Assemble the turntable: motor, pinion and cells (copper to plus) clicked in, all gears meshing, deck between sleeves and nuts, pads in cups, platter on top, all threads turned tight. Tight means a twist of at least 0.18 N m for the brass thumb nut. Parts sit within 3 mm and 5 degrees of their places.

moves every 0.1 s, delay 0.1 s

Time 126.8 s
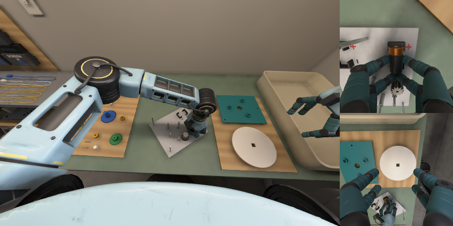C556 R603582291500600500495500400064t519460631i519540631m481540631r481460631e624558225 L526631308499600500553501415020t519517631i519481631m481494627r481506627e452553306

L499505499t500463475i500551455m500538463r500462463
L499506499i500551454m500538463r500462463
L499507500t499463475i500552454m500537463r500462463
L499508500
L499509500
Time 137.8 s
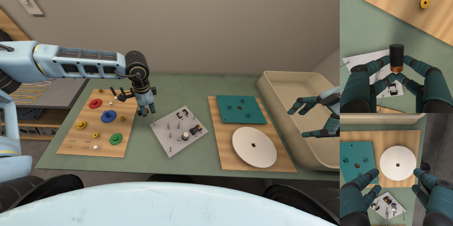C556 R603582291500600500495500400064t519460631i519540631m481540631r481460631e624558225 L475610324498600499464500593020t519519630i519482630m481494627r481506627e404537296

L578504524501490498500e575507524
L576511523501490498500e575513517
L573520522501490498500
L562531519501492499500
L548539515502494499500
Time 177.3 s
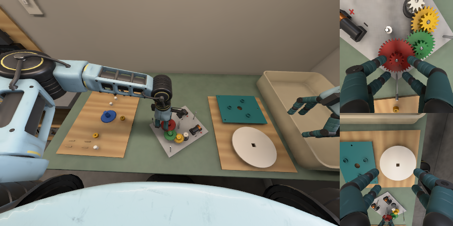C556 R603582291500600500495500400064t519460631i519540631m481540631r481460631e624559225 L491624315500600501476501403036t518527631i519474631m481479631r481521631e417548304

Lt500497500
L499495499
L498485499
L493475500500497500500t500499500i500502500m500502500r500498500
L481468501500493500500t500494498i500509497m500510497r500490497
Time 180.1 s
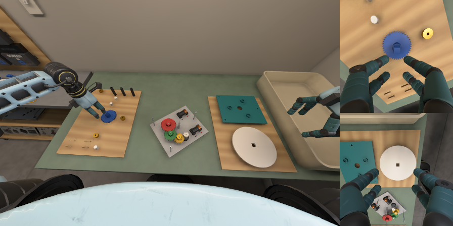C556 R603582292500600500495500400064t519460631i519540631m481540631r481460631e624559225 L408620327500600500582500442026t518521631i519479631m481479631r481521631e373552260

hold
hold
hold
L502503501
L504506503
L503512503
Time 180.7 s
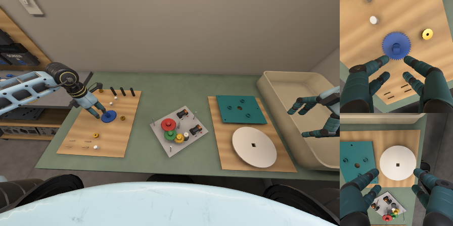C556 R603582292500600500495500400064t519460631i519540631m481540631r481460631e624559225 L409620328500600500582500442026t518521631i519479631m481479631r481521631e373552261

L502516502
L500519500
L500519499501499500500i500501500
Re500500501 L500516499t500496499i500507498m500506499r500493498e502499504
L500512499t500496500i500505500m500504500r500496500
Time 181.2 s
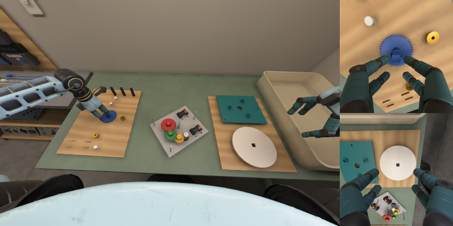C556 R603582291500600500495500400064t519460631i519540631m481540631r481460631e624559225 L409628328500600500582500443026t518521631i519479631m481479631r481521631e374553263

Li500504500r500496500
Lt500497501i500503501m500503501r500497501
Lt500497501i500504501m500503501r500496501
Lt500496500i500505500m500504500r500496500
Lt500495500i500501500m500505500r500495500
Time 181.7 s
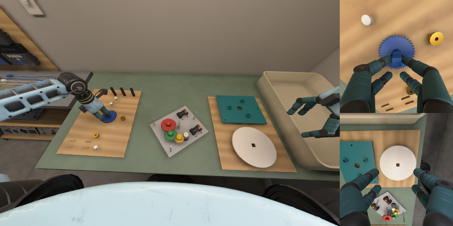C556 R603582291500600500495500400064t519460631i519540631m481540631r481460631e624559225 L409630329500600501582500443014t518516631i519485632m481485631r481514631e374553264

Lt501500500m500505500r500495500
Lm500505500r500495500
Lt500501499m500505500r500495500
Lm500505500r500495500
Lm500505500r500496500
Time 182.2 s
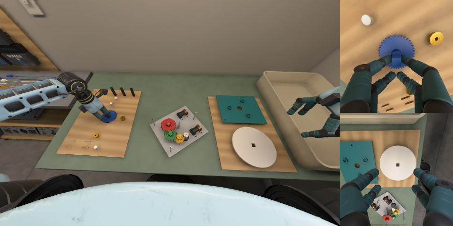C556 R603582291500600500495500400064t519460631i519540631m481540631r481460631e624559225 L409630329500600501582500443015t519516631i519485632m481492631r481508631e374553264

Lt500493498i500511496m500508496r500492496
Lt500487496i500519492m500516491r500484491
Lt500483493i500525487m500522486r500478486
L500498499m500521487
L501489499500501500500i500525487r500479487
L505478498500502500500
L517468496500505500500
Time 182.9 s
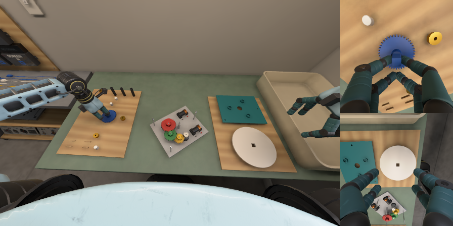C556 R603582291500600500495500400064t519460631i519540631m481540631r481460631e624559225 L410629328500600501582500443010t519513630i519487631m481495630r481505630e374553263

L531463494500509500500
L547463492500514500500
L558467490499518500500
L565472489499520500500e517484532
L568476489500521500500
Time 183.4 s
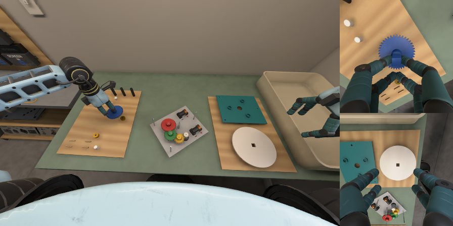C556 R603582292500600500495500400064t519460631i519540631m481540631r481460631e624559225 L427614326500600501570501429010t519513630i519487631m481495630r481505630e376550267

L569480489500522500500
L571483488500522500500
L572486488499522499500
L573489488499522499500
L573492488499522499500e550487541
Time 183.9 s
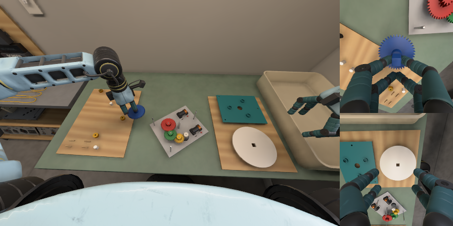C556 R603582291500600500495500400064t519460631i519540631m481540631r481460631e624559226 L457605321499600501544501410010t519513630i519487631m481495630r481505630e388543284

L574494488500522499500
L574497489500522499500
L574500488500522499500
L569506489500521498500
L561511490500519498500
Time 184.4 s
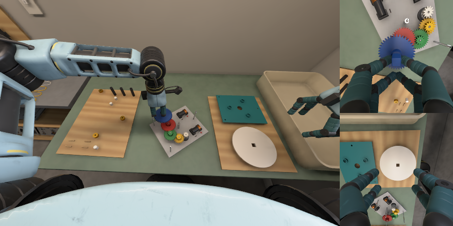C556 R603582291500600500495500400064t519460631i519540631m481540631r481460631e624559225 L488604316498600500513501401010t519513630i519487631m481495630r481505630e412539300

L544516493500514498500
L528517495500509499500
L514513497
hold
hold
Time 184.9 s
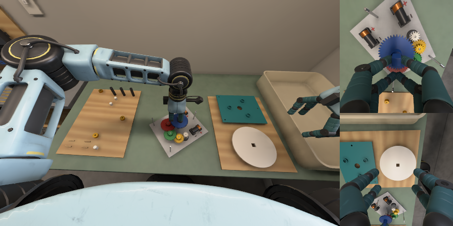C556 R603582291500600500495500400064t519460631i519540631m481540631r481460631e624559225 L503610314499600500496500400010t519513630i519487631m481495630r481505630e428542306

L499500500501500499500
hold
hold
hold
L499501499
L498503499
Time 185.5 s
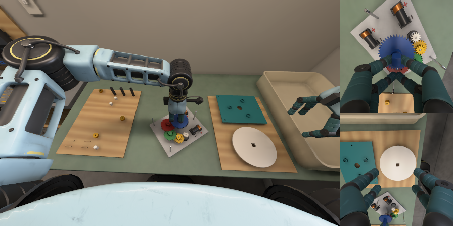C556 R603582291500600500495500400064t519460631i519540631m481540631r481460631e624559225 L504610314500600501496501400010t519513630i519487631m481495630r481505630e429542306

L498504499
L498504500
L499505500e501499500
L499506499
L499506499
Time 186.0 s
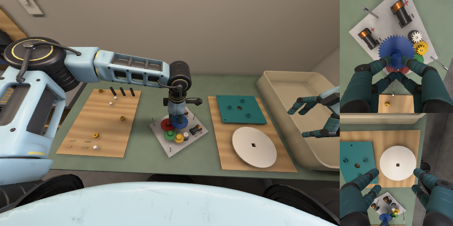C556 R603582291500600500495500400064t519460631i519540631m481540631r481460631e624559225 L503612314500600501496501400010t519513630i519487631m481495630r481505630e429543306

L499506499
L498506499
L498507499
L499507499
L499507499
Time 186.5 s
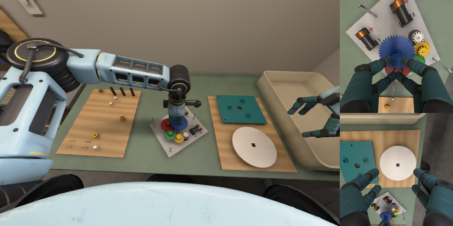C556 R603582291500600500495500400064t519460631i519540631m481540631r481460631e624559225 L503615314500600501496501400010t519513630i519487631m481495630r481505630e429544306

L499506499
L499504499
hold
hold
hold
hold
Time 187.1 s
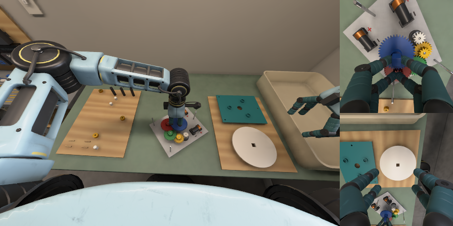C556 R603582291500600500495500400064t519460631i519540631m481540631r481460631e624559225 L503617314500600501496501400010t519513630i519487631m481495630r481505630e429545306

hold
L498499499
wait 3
Lt500491497i500514494m500512494r500488494
Lt500499500i500501500m500501500r500499500
Lt500502500i500498500m500498500r500502500
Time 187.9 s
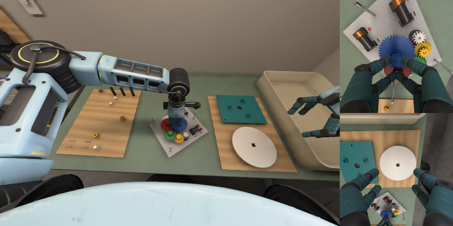C556 R603582291500600500495500400064t519460631i519540631m481540631r481460631e624559225 L503617314500600501496501400010t519513630i519487631m481494630r481505630e429545306

Lt500504500i500496500m500496500r500504500
Lt500507500i500493500m500489500r500512500
Lt500508500i500494499m500489500r500512500
Lt500502500i500497499m500491500
Lm500495500r500505500
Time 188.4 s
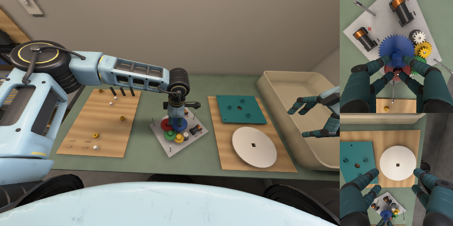C556 R603582291500600500495500400064t519460631i519540631m481540631r481460631e624559225 L503617314500600501496501400024t519521631i519480631m481485631r481515631e429545306

Li500501500
hold
L498495500
L497485501500499500500
L490476505500496500500t500501500i500499500m500499500r500501500
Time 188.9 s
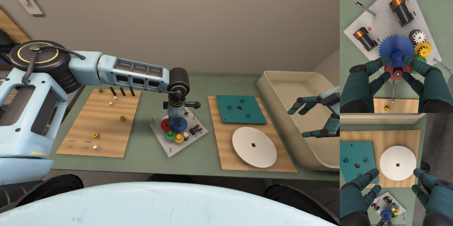C556 R603582291500600500495500400064t519460631i519540631m481540631r481460631e624559225 L503617314500600501496501400024t519520631i519480631m481480631r481520631e429545306

L479471511500492500500
L465473519500487500500m500499500r500501500
L452479527500482500500
L443485534500478500500
L439492536500476500500
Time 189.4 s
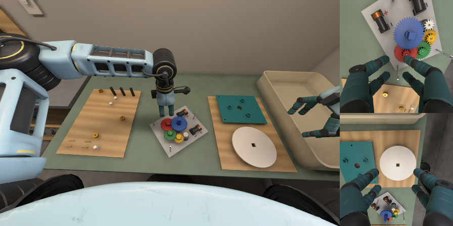C556 R603582291500600500495500400064t519460631i519540631m481540631r481460631e624559225 L491606322500600501513501401025t519521631i519479631m481479631r481521631e419541304

L438496537499476500500e462500483
L438500537500476500500
L438503538500476500500
L438505538500475501500
L438507538500475501500
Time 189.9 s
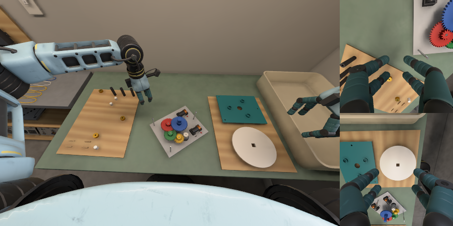C556 R603582291500600500495500400064t519460631i519540631m481540631r481460631e624559225 L465605339501600500547500412025t519521631i519479631m481479631r481521631e402542296

L438509538500475501500
L439510538501476500500
L439512538501476500500
L442513537501477501500
L446514534500478501500e506507506
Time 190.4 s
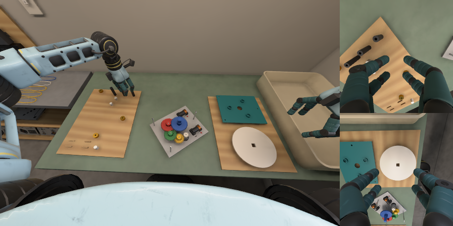C556 R603582291500600500495500400064t519460631i519540631m481540631r481460631e624559225 L439610356501600500576499435026t519521631i519479631m481479631r481521631e396545292

L455514530501481501500
L466514522501486501500
L478511514501491501500
hold
L496503502
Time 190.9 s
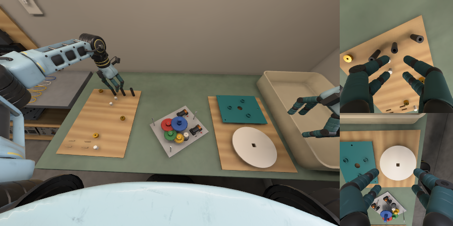C556 R603582291500600500495500400064t519460631i519540631m481540631r481460631e624559225 L422615366501600499589499454026t519521631i519479631m481479631r481521631e398548294

hold
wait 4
L500499499
L501499499
hold
hold
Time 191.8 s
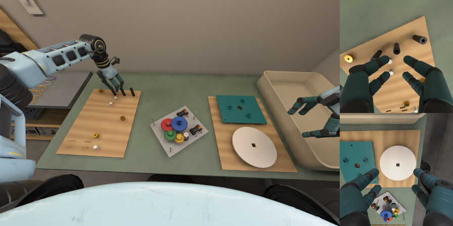C556 R603582291500600500495500400064t519460631i519540631m481540631r481460631e624559225 L422615367500600500589500455026t519521631i519479631m481479631r481521631e398549295

hold
L500504501
L501509503
L502516503
L501520502m500501500r500499500
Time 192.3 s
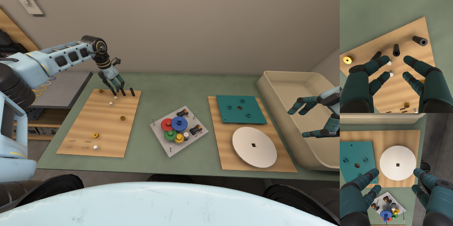C556 R603582291500600500495500400064t519460631i519540631m481540631r481460631e624559225 L423617368500600500589500455026t519521631i519479631m481479631r481521631e399549295

L500519500t500497499i500506498m500506498r500494498
L499515499t500496500i500504500m500505500r500495500
L499509499
Lt500497501i500503501m500503501r500497501
Lt500496501i500503501m500504501r500496501
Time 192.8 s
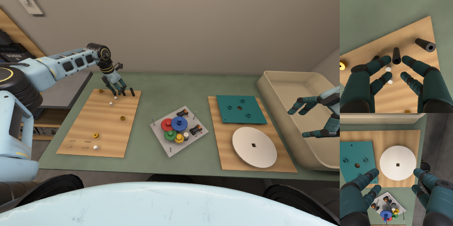C556 R603582291500600500495500400064t519460631i519540631m481540631r481460631e624559225 L423624368500600500589500455018t519517631i519483631m481484631r481516631e401553296

Lt500496500i500504500m500505500r500495500
Lt500494500i500505500m500505500r500495500
Lt500499500i500501500m500506500r500494500
Lm500505500r500495500
Lm500505500r500495500
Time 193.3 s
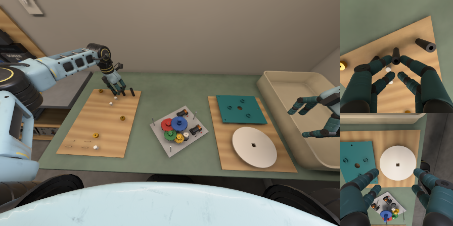C556 R603582291500600500495500400064t519460631i519540631m481540631r481460631e624559225 L423624368500600500589500455012t519514632i519485632m481491631r481509631e401553296

Lt500496499i500505499m500502499r500498499
Lt500492497i500510496m500506496r500494496
Lt500491496i500512495m500508495r500491495
L500498499t500492497r500492496
L500488499
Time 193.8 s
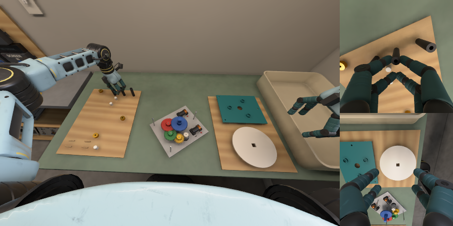C556 R603582291500600500495500400064t519460631i519540631m481540631r481460631e624559225 L423624368500600500589500455010t519512631i519486631m481494630r481506630e401553296

L501477498500501500500
L505472492500503500500
L512474484500507500500
L524476472500513500500
L535477461500520500500
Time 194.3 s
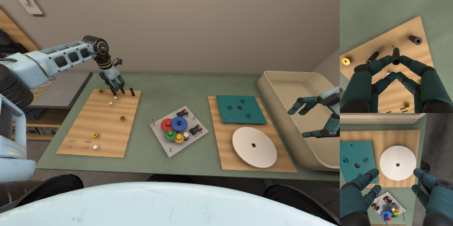C556 R603582291500600500495500400064t519460631i519540631m481540631r481460631e624559225 L425615365500600500587500450010t519512631i519486631m481494630r481506630e399549295

L544478452500524500500
L548479447500527499500e489487489
L551481445499528499500e493488492
L552482444499529499500e499489497
L552484443498529500500e503491501
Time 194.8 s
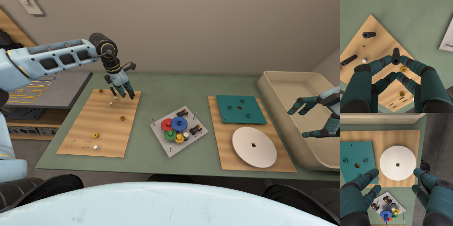C556 R603582291500600500495500400064t519460631i519540631m481540631r481460631e624559225 L445607345500600501563501422010t519512631i519486631m481494630r481506630e392544289

L552485444499528500500e508491505
L551487446499527500500e513490509
L547490451499525499500e517490511
L538496460498521499500
L527500471499515499500
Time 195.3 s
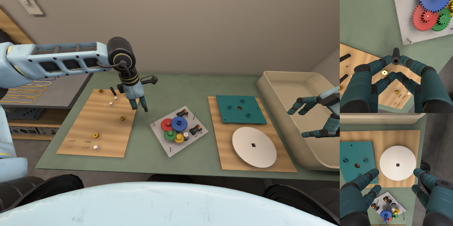C556 R603582291500600500495500400064t519460631i519540631m481540631r481460631e624559225 L466601323500600501528501404010t519512631i519486631m481494630r481506630e396539291

L515502483499509499500
hold
hold
L500500499
hold
L500500499
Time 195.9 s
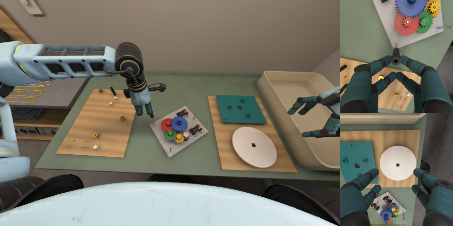C556 R603582291500600500495500400064t519460631i519540631m481540631r481460631e624559225 L472601317501600500517500401010t519512631i519486631m481494630r481506630e399538293

L499503499
L499505498
L499506498
L499507499
L499512499
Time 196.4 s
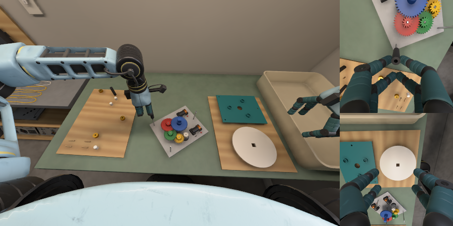C556 R603582291500600500495500400064t519460631i519540631m481540631r481460631e624559225 L472603317501600500517500401010t519512631i519486631m481494630r481506630e399539294

L499518499
L499523498
L499526499
L499527498
L499527499
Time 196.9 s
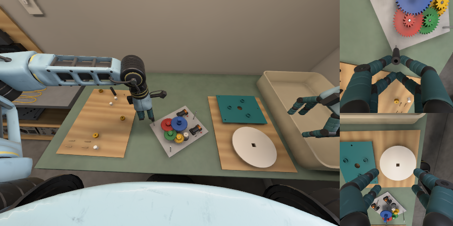C556 R603582291500600500495500400064t519460631i519540631m481540631r481460631e624559225 L472611317500600500517500401010t519512631i519486631m481494630r481506630e399542295

L499526499
L499524499
L500519499
L500514499
L499508499
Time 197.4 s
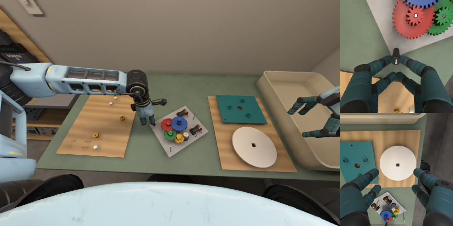C556 R603582291500600500495500400064t519460631i519540631m481540631r481460631e624559225 L472622317501600500517500401010t519512631i519486631m481494630r481506630e400547296

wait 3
Lt500496499i500506498m500504499r500496499
Lt500501500i500501500m500499500r500499500
Lt500502500i500498500m500498500r500502500
Lt500504500i500496500m500496500r500504500
Lt500507500i500492500m500490500r500511500
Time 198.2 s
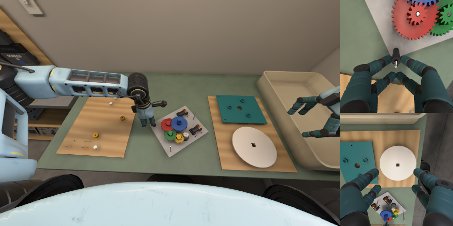C556 R603582291500600500495500400064t519460631i519540631m481540631r481460631e624559225 L472624317501600500517500401014t519514631i519485631m481492630r481507630e400548296

hold
Lt500503500i500498500m500492501r500508501
L500499499r500505501
hold
Lm500498500r500502500
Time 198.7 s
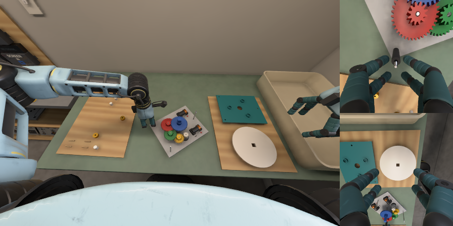C556 R603582291500600500495500400064t519460631i519540631m481540631r481460631e624559225 L472624317501600500517500401025t519520631i519479631m481482631r481518631e401548296

L499492500i500501500
L498481500500499500500
L493469506500496500500t500501500i500499500m500498500r500502500e496485495
L486463515500491500500
L477464529500485500500r500501500
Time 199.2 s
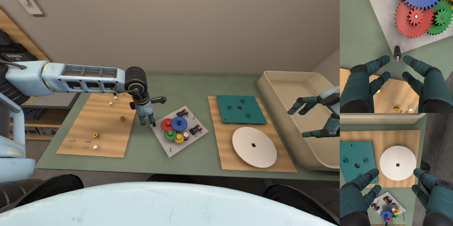C556 R603582291500600500495500400064t519460631i519540631m481540631r481460631e624559225 L471617318501600500520500402025t519521631i519480631m481480631r481520631e400546295

L467471543500478500500
L459480553500473500500
L455490559500470500500
L454498560500468501500
L454505561500468501500
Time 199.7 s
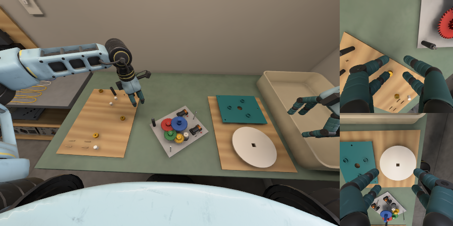C556 R603582291500600500495500400064t519460631i519540631m481540631r481460631e624559225 L456607338501600499553499415026t519521631i519479631m481479631r481521631e396543292

L456510559501469501500e513505511
L459515556501471501500
L466518547501476501500
L475519534501483501500
L485516520502490501500
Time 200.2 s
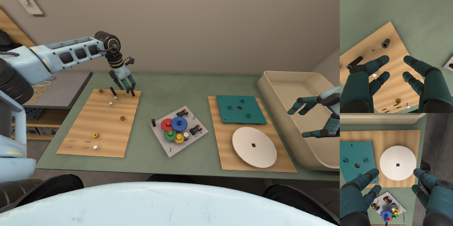C556 R603582291500600500495500400064t519460631i519540631m481540631r481460631e624559225 L439612362501600498583498444026t519521631i519479631m481479631r481521631e401546296

L493510509502495501500
hold
hold
hold
hold
L501504502
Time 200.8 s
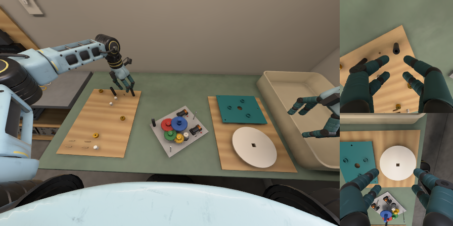C556 R603582291500600500495500400064t519460631i519540631m481540631r481460631e624559225 L437615366500600500587500450026t519521631i519479631m481479631r481521631e403548298

L502509504
L502516504
L501520502t500499500i500502500m500501500r500499500
L500520500t500495498i500507498m500506498r500493498
L499515499t500495500i500505500m500505500r500495500
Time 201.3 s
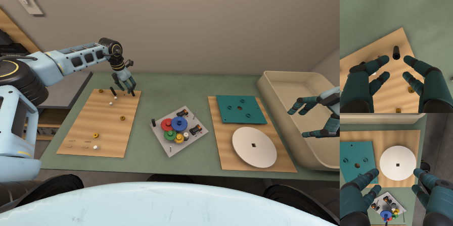C556 R603582291500600500495500400064t519460631i519540631m481540631r481460631e624559225 L438620367500600500587500450026t519521631i519479631m481479631r481521631e405551299

L500509499t500495500i500505500r500495500
Lt500497501i500504501m500503501r500497501
L500501499t500495500i500505500m500504500r500496500
Lt500495500i500505500m500505500r500495500
Lt500500499i500500499m500505500r500495500
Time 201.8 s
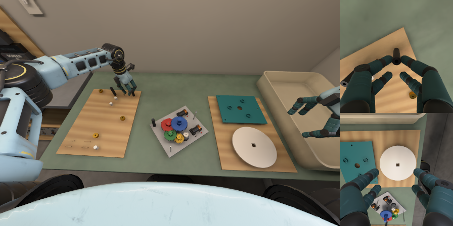C556 R603582291500600500495500400064t519460631i519540631m481540631r481460631e624559225 L438624367500600500587500450013t519515631i519486631m481485631r481514631e406552299

Lt500501499i500500499m500504500r500495500
Lm500505500r500495500
Lm500505500r500495500
Lm500505500r500496500
Li500502499m500501499r500498499
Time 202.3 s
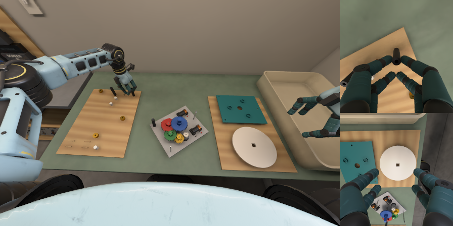C556 R603582291500600500495500400064t519460631i519540631m481540631r481460631e624559225 L438624367500600500587500450014t519515631i519485631m481492631r481507631e406552299

Lt500496499i500507498m500505497r500494497
L499497499t500494498i500510496m500509495r500491495
L499488499t500494498i500509497
L500478498t500494498
L507474495500502500500r500492496
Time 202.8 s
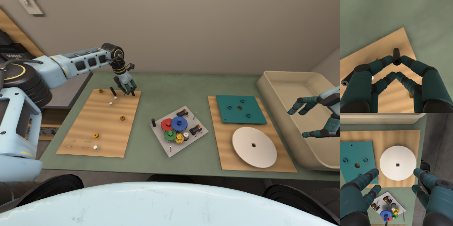C556 R603582291500600500495500400064t519460631i519540631m481540631r481460631e624559225 L438623367500600500587500450011t519514631i519487630m481493630r481505630e406552299

L515476491500504500500
L531479484500508500500i500509497
L545481477500512500500
L557482471500515500500e512487505
L563483468499516500500e518487507
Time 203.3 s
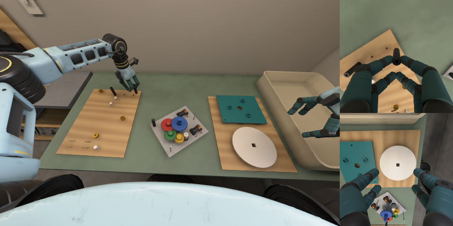C556 R603582291500600500495500400064t519460631i519540631m481540631r481460631e624559225 L447614363500600500582500443010t519514630i519487631m481493630r481505630e406547299

L566484467499517500500
L567485466499518499500
L568486466500518499500
L568487466500518499500
L568487466500517499500
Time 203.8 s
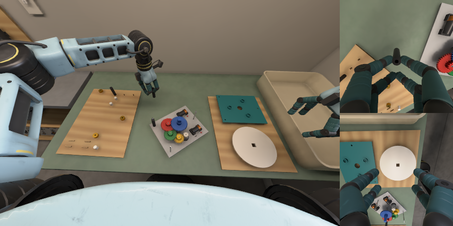C556 R603582291500600500495500400064t519460631i519540631m481540631r481460631e624559225 L475607349500600500565500424010t519514630i519487631m481493630r481505630e415542302

L568488467500517499500
L568489467500518499500e549494507
L568490467500518499500e553494504
L565492468500517499500
L559494471500515499500
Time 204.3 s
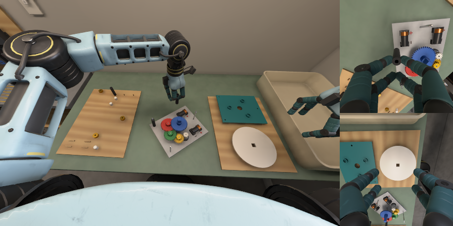C556 R603582291500600500495500400064t519460631i519540631m481540631r481460631e624559225 L505602335500600500543500410010t519514630i519487631m481493630r481505630e434540306

L546498477500512499500
L532501483500509499500
L517502490
hold
L501500498
